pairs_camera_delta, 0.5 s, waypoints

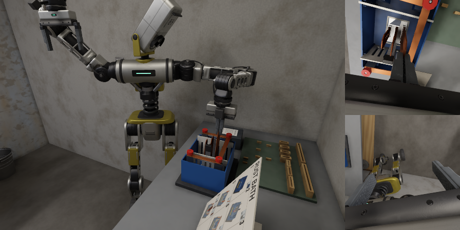R -409 -259 714, 2 92 39, -100 0 4, 110. L 194 69 782, 0 92 40, 90 18 -40, 2. Base. Camera 601, -2 -92 -39

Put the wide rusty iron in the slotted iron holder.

R: position x=+0 y=+0 z=+0 | L: position x=+0 y=+17 z=+7 rotation rx=+0.1 ry=+0.0 rz=-0.1 grip=-2 | base forward=+0 left=+0 turn_left=+0.0
